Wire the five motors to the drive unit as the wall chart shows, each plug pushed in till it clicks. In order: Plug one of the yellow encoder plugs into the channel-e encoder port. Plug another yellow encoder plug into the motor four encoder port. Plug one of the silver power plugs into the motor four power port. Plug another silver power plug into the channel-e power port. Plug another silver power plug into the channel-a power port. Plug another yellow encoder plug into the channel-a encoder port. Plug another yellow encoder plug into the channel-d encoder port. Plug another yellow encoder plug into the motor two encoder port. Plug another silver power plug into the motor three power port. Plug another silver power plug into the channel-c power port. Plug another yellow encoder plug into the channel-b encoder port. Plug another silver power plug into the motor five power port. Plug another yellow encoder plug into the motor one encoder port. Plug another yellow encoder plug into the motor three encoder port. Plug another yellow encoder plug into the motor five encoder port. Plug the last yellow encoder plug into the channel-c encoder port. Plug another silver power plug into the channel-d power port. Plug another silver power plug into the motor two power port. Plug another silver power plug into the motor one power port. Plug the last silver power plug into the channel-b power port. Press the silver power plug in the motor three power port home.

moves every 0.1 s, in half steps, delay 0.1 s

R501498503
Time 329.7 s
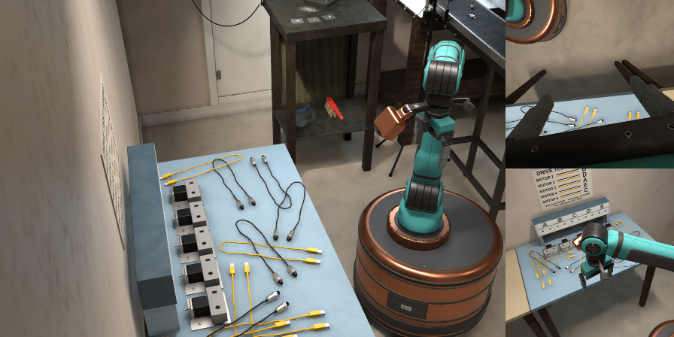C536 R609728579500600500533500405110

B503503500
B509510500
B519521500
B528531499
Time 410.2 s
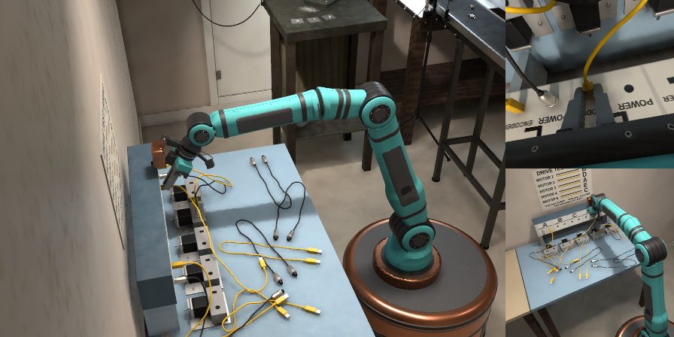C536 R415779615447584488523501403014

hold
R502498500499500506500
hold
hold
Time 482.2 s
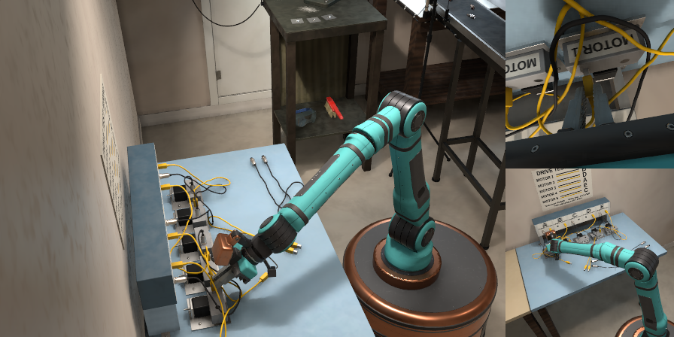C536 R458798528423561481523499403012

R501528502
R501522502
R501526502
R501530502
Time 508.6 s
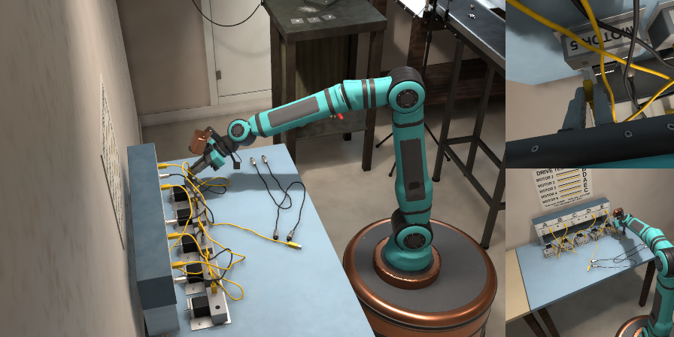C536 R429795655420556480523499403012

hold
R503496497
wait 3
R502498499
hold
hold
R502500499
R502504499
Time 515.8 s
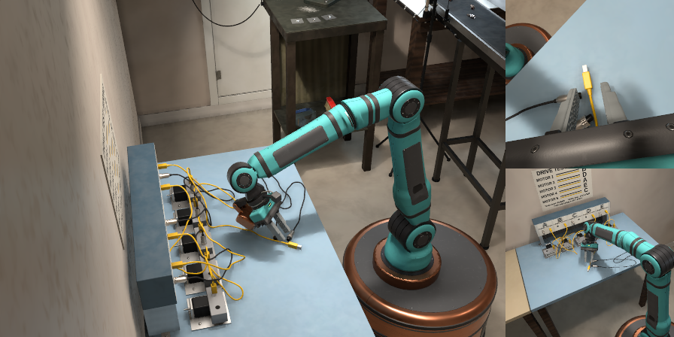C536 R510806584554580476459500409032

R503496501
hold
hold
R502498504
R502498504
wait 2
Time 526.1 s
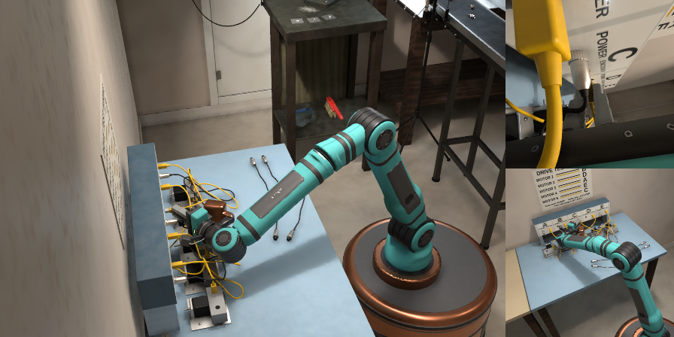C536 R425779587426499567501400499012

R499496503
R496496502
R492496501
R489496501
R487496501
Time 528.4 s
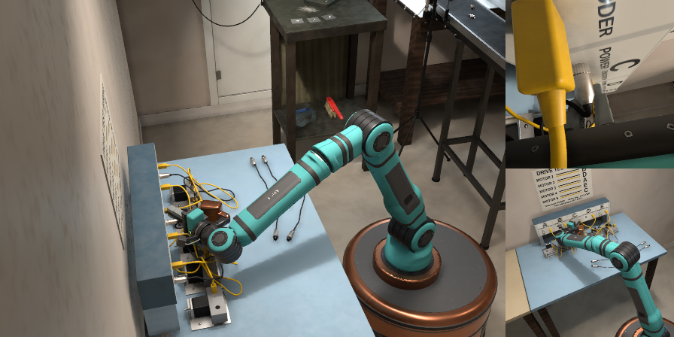C536 R422779586425499566501400499012

R479498499
R479498500
R499498503500500500500
hold
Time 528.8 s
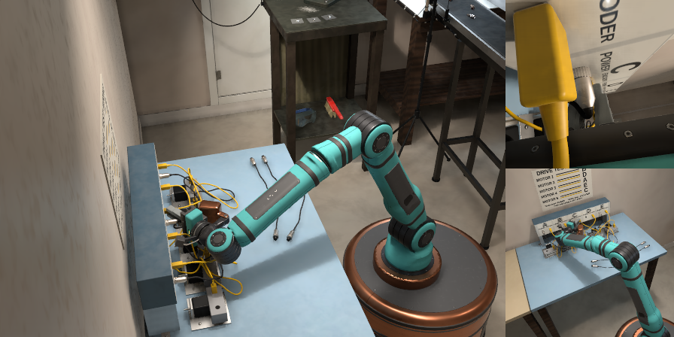C536 R422779586426499567501400499012

hold
R500498503
hold
hold
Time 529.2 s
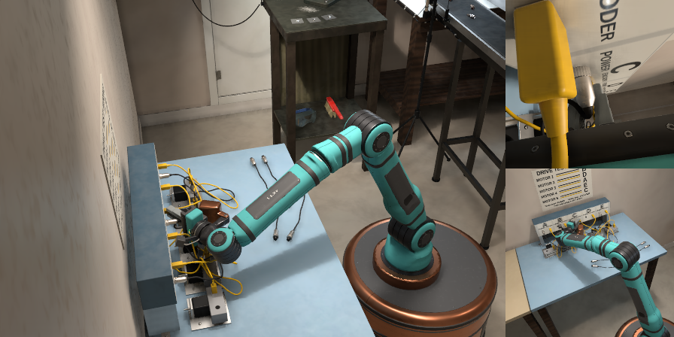C536 R422779586425499566501400499012

R503496503500500500500
hold
hold
hold
R502496501499502502520
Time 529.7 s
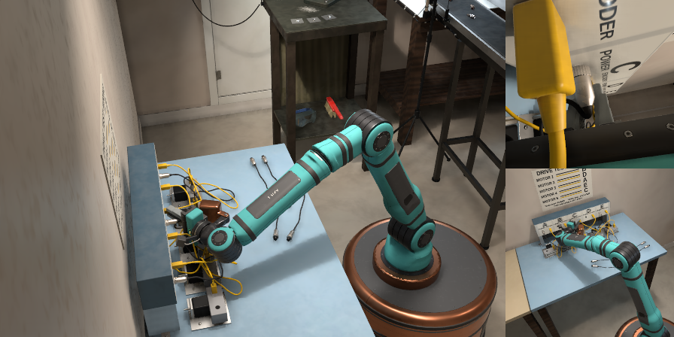C536 R422779586424499565501400499012

hold
hold
R500498503
hold
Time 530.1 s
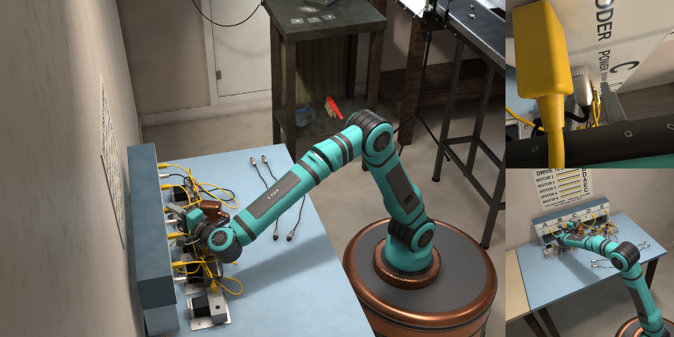C536 R422779586425499566501400499032

R506498499
R512498493500502500500
R523500484
R531498475
R538494480
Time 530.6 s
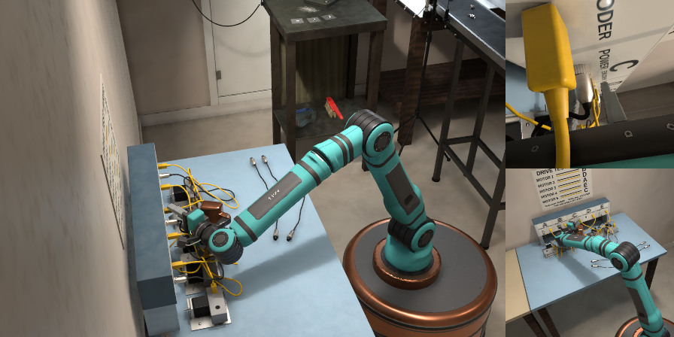C536 R423779585425499566501400499032

R541486493499500501500
R550474520489500509500
R567462543473502517500
R574456563456504529500
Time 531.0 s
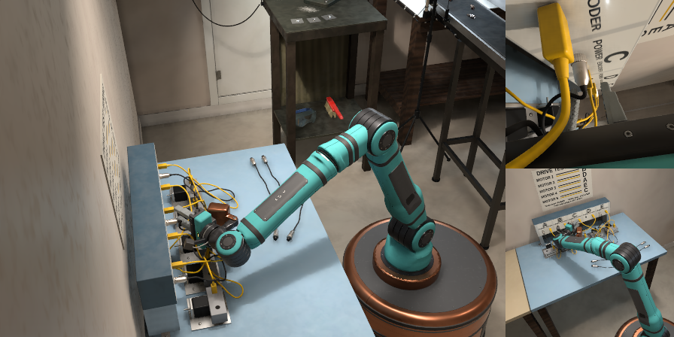C536 R429778583425499566502400500032

R569456576441506536500
R555464584433510541500
R546472583430512544500
R539478581430514544500
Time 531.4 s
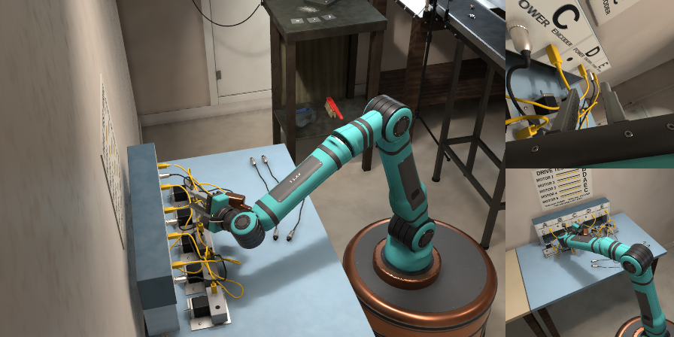C536 R440771594427504568520406528032

R538484576431516545500
R536488573432518546500
R535492569431520547500
R532494567432520546500
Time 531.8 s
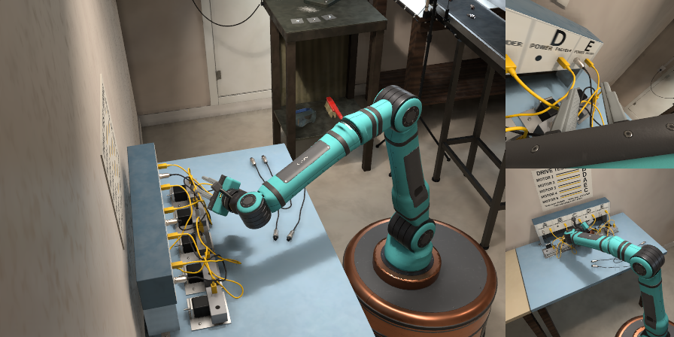C536 R447768608431514571548436560032

R531496563433522547500
R531496563433524547500
R531498561434526549500
R531498559435526548500
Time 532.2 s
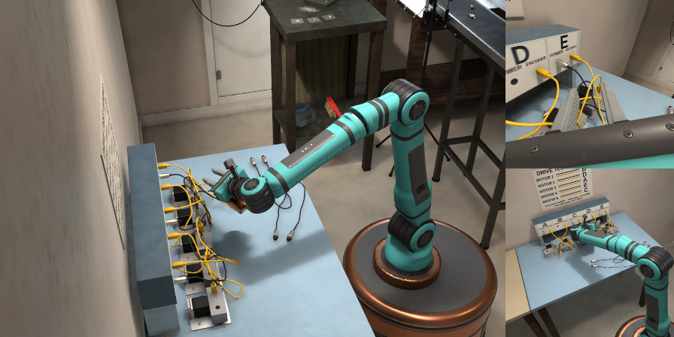C536 R451768617434522572566472570032

R530498558437528547500
R529498557437530548500
R529500556436532548500
R527502554438534548500
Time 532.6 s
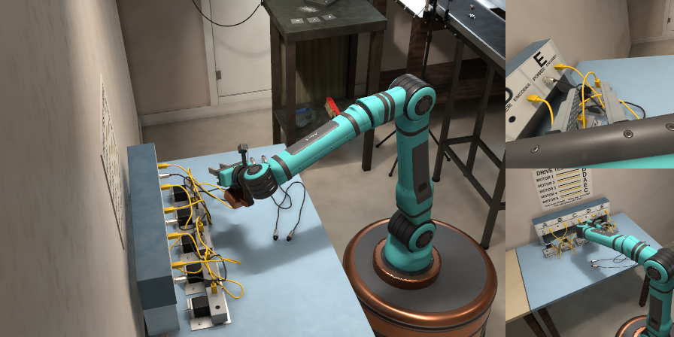C536 R456768627438532572579522558032

R529500554440534548500
R527502551441536548500
R527502552441536549500
R528502553441538549500
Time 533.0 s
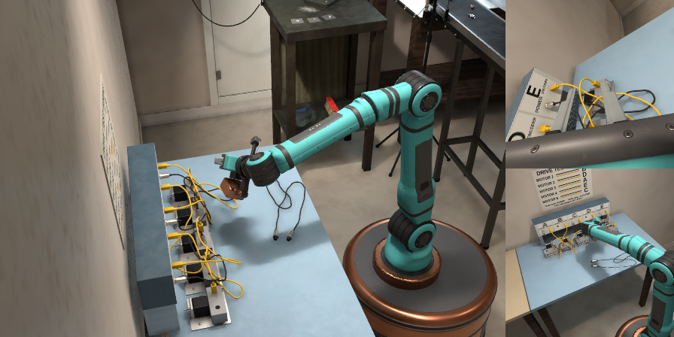C536 R461769636442540571576559528032

R528502553443540547500
R529502552444542548500
R527504552445544547500
R527506552446546547500
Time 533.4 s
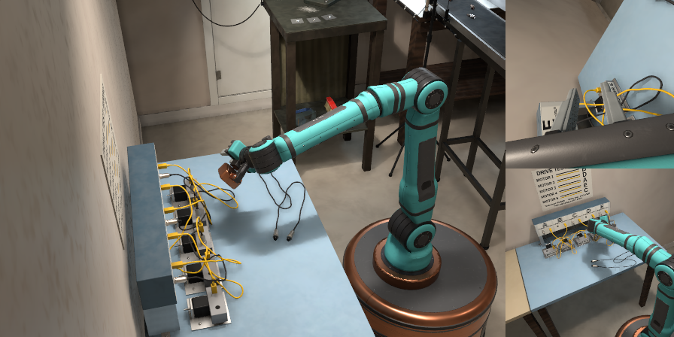C536 R464769643446547570561579494032

R528508552447546547500
R528510553448548546500
R529510552447550546500
R528512550450550545500
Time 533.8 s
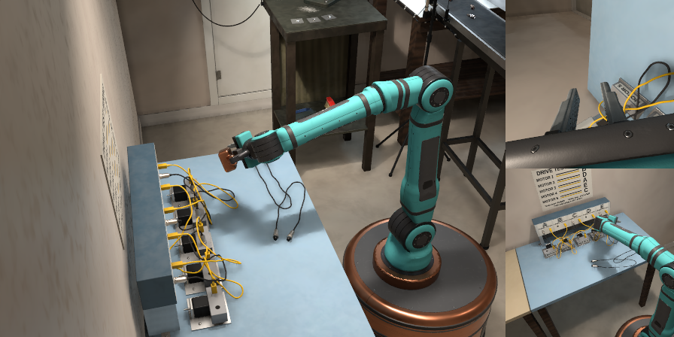C536 R469771652450554568532584456032

R527514552451552546500
R528516554453554544500
R531522554453556543500
R530526554453556542500
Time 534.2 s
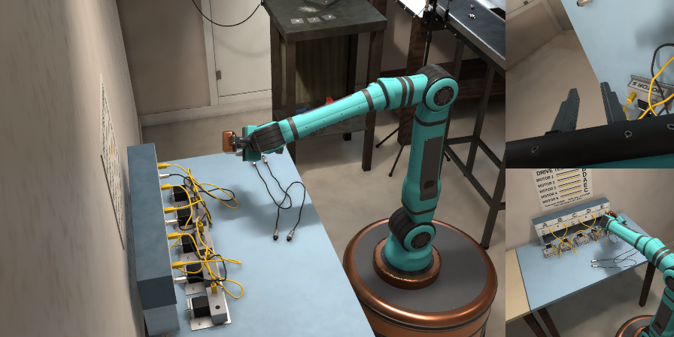C536 R473774660455561565494571430032

R530528553454558542500
R530532553455560542500
R531540554456562539500
R531550554459564537500
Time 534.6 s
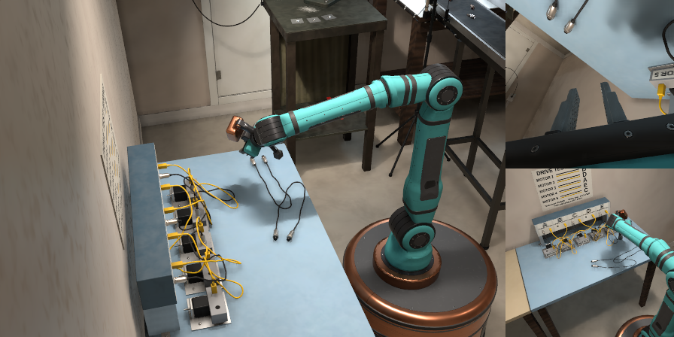C536 R478779670461568562451541423032

R529558555461566535500
R530568556462568533500
R528578560464568529500
R524582560470562522500
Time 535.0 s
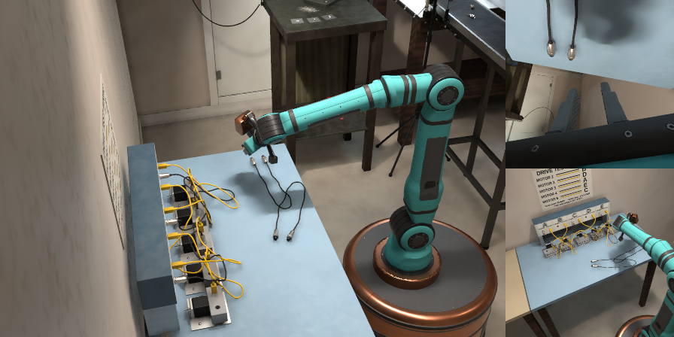C536 R482788678468574559423515438032

R519582555479552515500
R511570542486536506500
R507552529494522499500
R504530517
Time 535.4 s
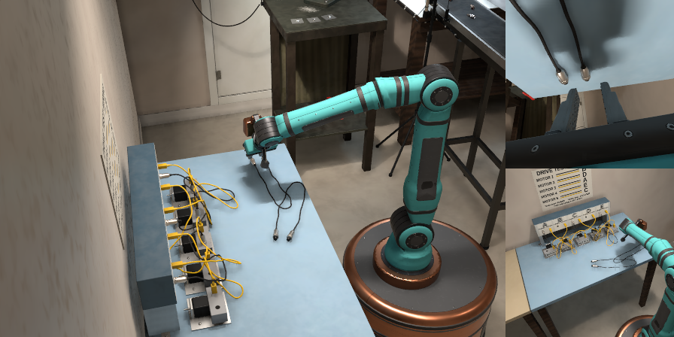C536 R485801687478580556406499465032

hold
hold
hold
hold
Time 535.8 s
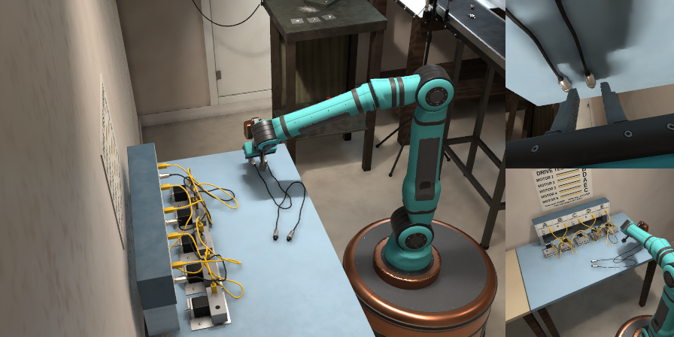C536 R485805689481581556405500469032

hold
hold
R501498498
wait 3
R502500501502500501500
R501504503504500501500
R499512508506498502500
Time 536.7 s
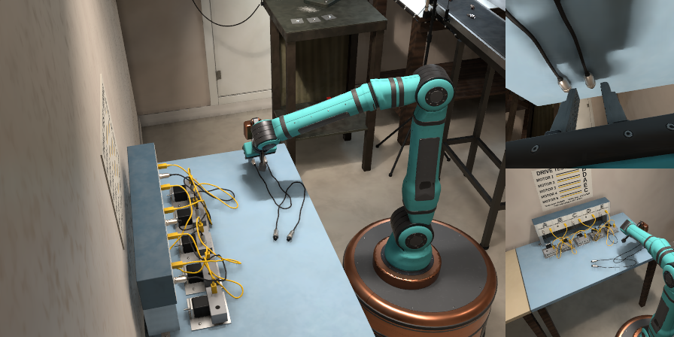C536 R485806689481580557405500469032

R498520514
R495528522
R494534525
R494532525
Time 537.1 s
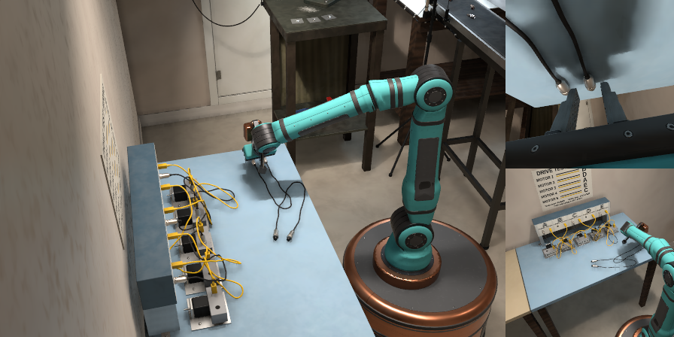C536 R484808691480579558405500468032

R495528521
R497518516
R499510510500500500468
R501504504
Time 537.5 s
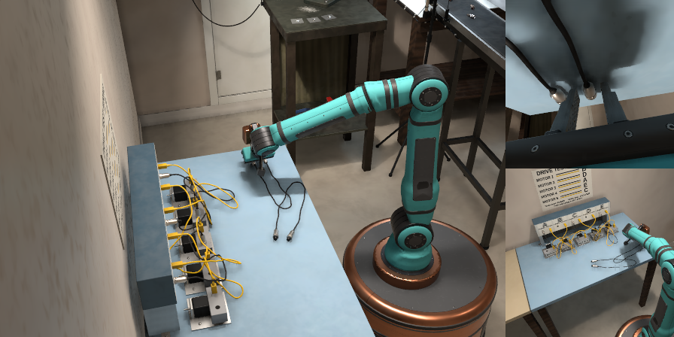C536 R483814695480579558405500468032

hold
hold
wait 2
R501484498501500503500
R499464497500500506500
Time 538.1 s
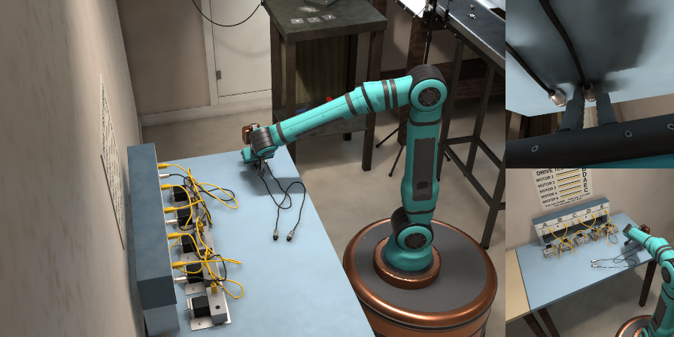C536 R483814695480579558405500468017

R492428487498494512500
R485394476497486516500
R473368457496476518500
R464356442494466515500
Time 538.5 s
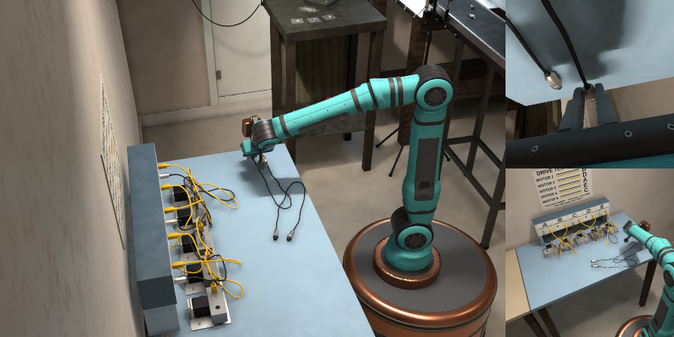C536 R480800692471578556408493462017

R455356425495456513500
R448364412496448509500
R441380395497440505500
R431400382499436502500
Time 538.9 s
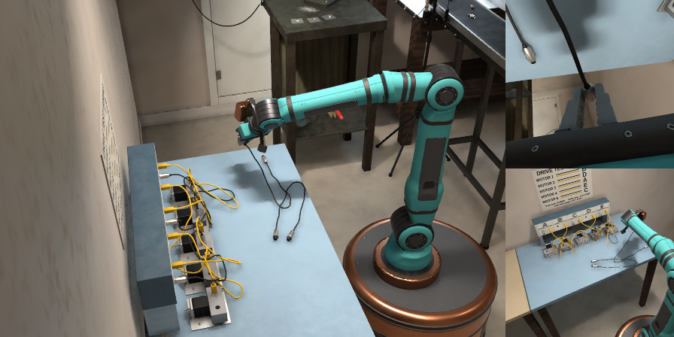C536 R474780681456577546419487443017

R425426367500432500500
R422448360501428499500
R421470356506426497500
R421484352506426498500
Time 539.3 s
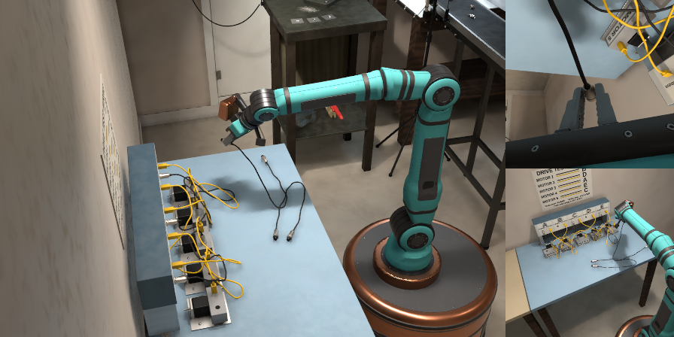C536 R461769660443577527445489417017

R421496349508428498500
R420504348508432499500
R419510348509434501500
R421518348509438502500
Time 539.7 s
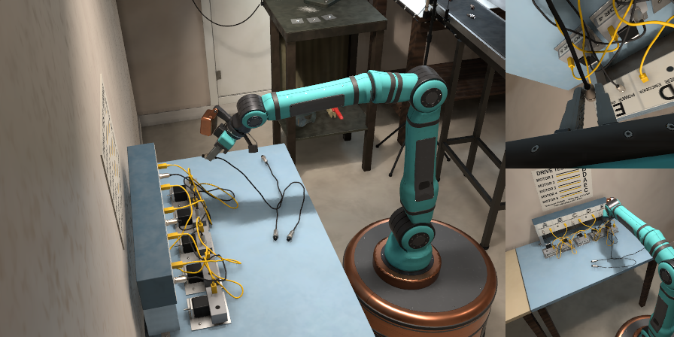C536 R447768633437578505486495401017

R420532352507442503500
R420544360506450502500
R421548382504462500500
R424548410504472498500
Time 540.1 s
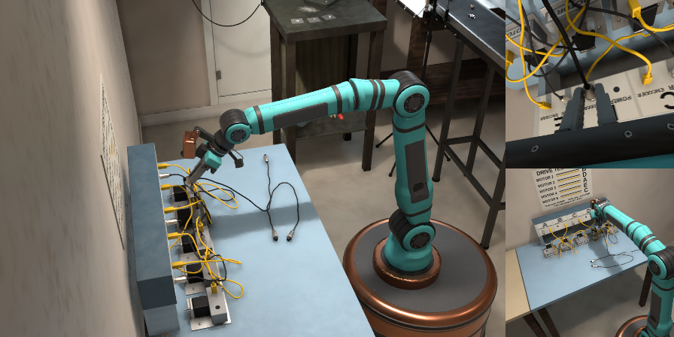C536 R435773612437577491513499401017

R440534444
R455524469
R476512489
hold
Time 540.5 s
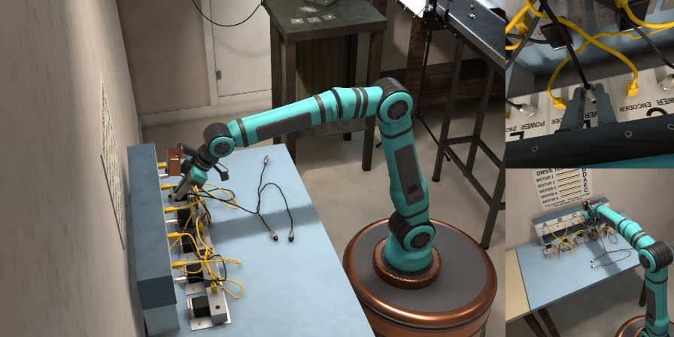C536 R425779603439578487522500402017

R498500500
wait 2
R500498500
R494498499500498502500
R490496498
R488496497
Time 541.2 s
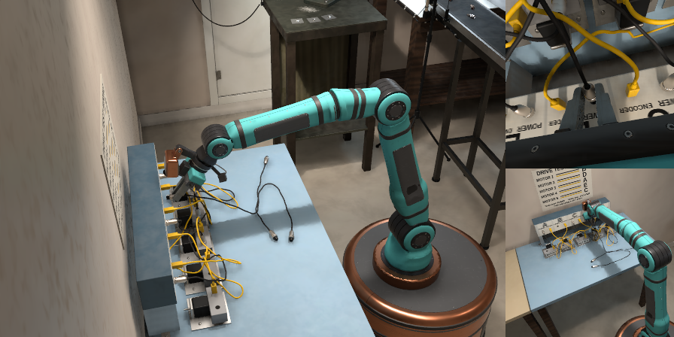C536 R424779602439578486522500402017

R488496497
R488498497
R486498497
R486498497
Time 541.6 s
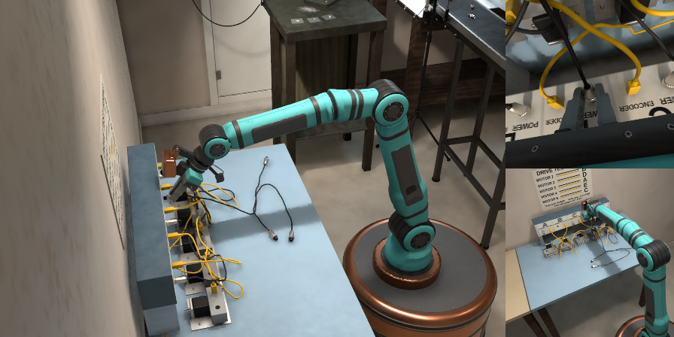C536 R422779602438577486523500403017

R486496497
R485496494
R482498496
R483498494
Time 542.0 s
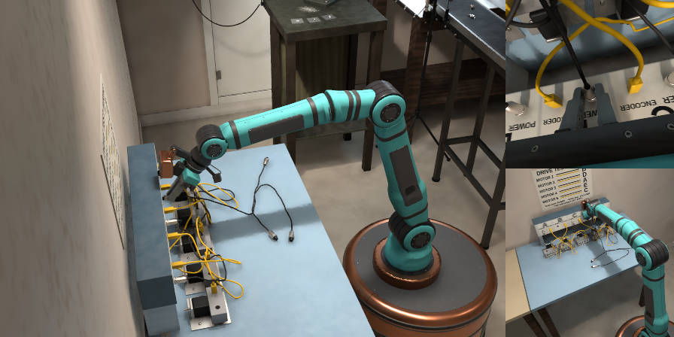C536 R420779602439578486522500403017

R479498495
R479498493
R479498493
R502498500499500504500
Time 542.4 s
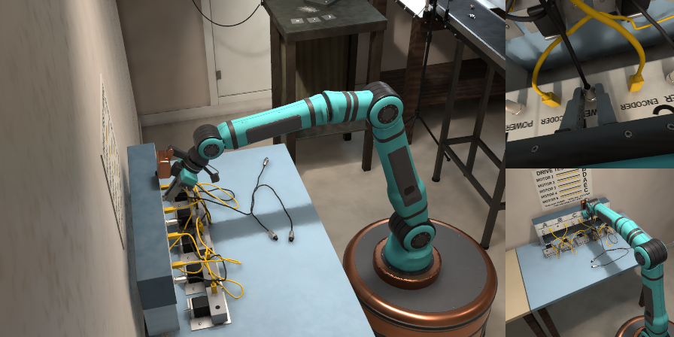C536 R419779601440579486523500403017

hold
hold
hold
hold
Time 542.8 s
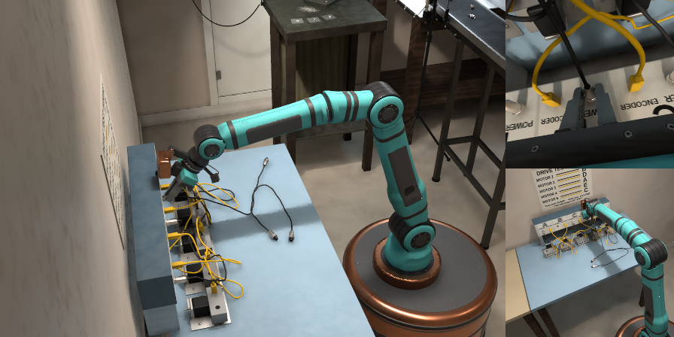C536 R419779601439578486523500403017

hold
R502496500
R502496500500500500500
hold
hold
R504496501500500500515
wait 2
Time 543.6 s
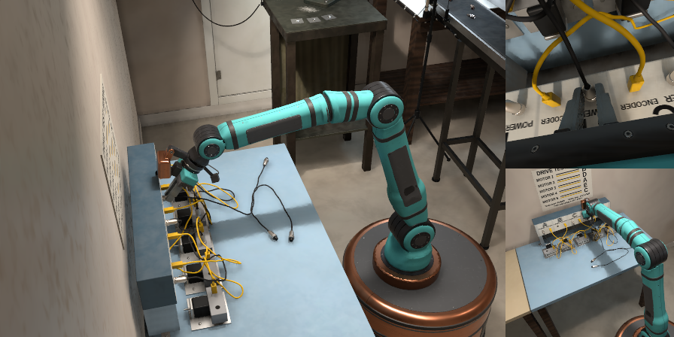C536 R419779601439578486523500403027

hold
R502496500500500502500
R508486502499500504500
R521472507497500505500
R546452523495506503500
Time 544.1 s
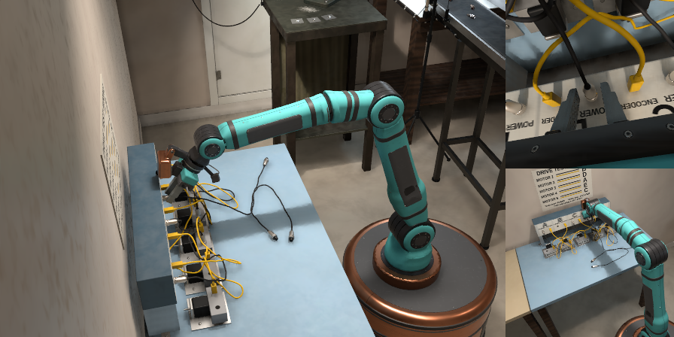C536 R419779601439578486523500403032

R572444543494516499500
R590466572494532490500
R599496594493548482500
R599526607494560477500
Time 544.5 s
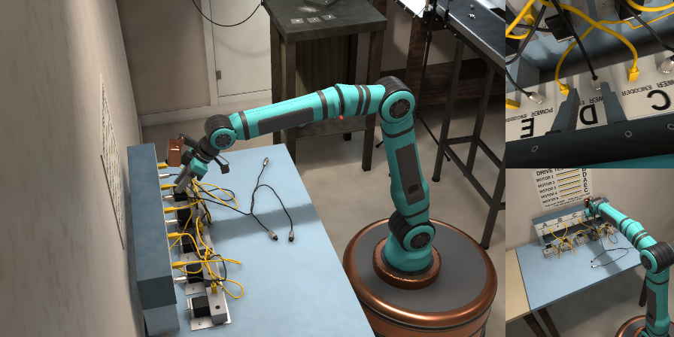C536 R428771607438577488516497401032

R593540608494568475500
R588542606496574476500
R586542602498576478500
R583540597500580482500
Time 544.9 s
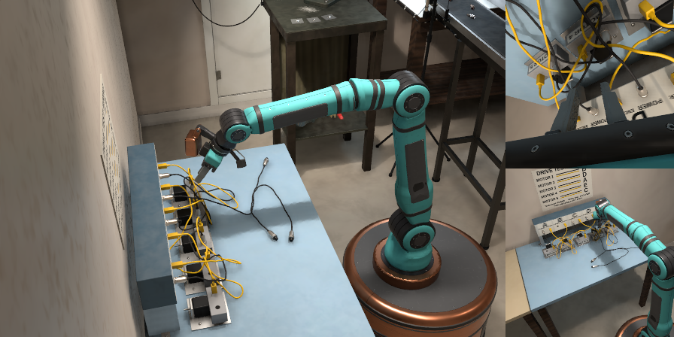C536 R443777624447584505480493402032

R581538594504580486500
R579536592507582490500
R578536591511580496500
R577534592514580499500
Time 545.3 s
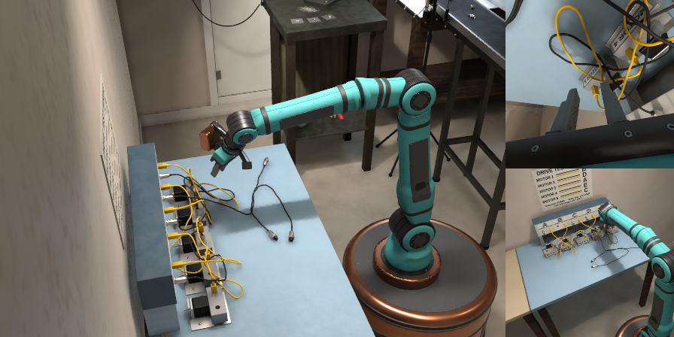C536 R456783640461588526440497420032

R579532591518580502500
R578530591522580505500
R581532592524578507500
R584532595527576509500
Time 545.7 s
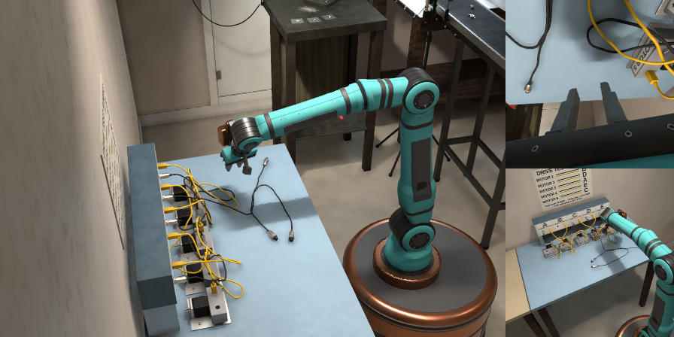C536 R469789655477585547411501454032

R586536599531574510500
R588542604533570509500
R585550602533564507500
R571556592530552502500
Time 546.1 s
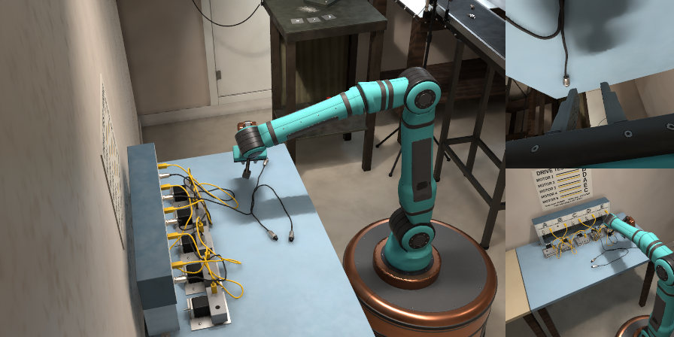C536 R482795671496576565400499494032

R555558576522538497500
R534550555513522493500
R520536535507512493500
R511518516
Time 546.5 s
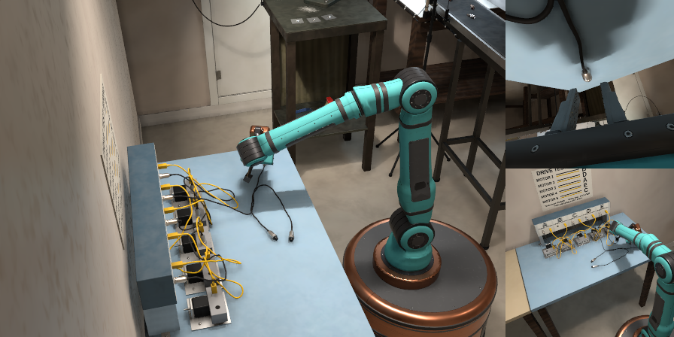C536 R492804684513566574402498519032

hold
R502502502
hold
hold
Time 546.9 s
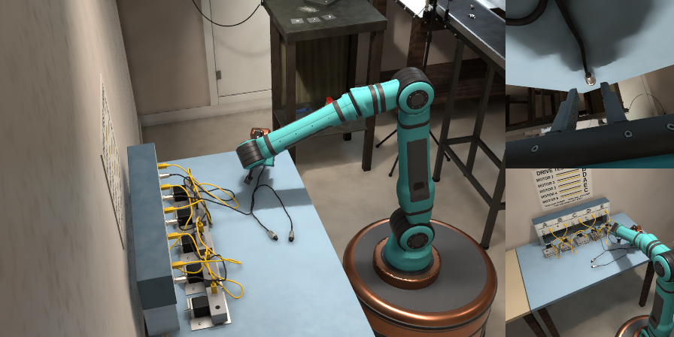C536 R493807686516565574402500521032

hold
R502500502
R501502506
R502508512
R504514520
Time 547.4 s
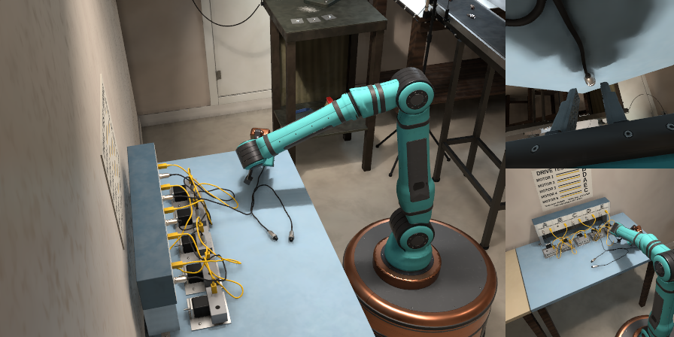C536 R493807687516565574402500521032

R508522527
R509526533
R509526533
R508522529
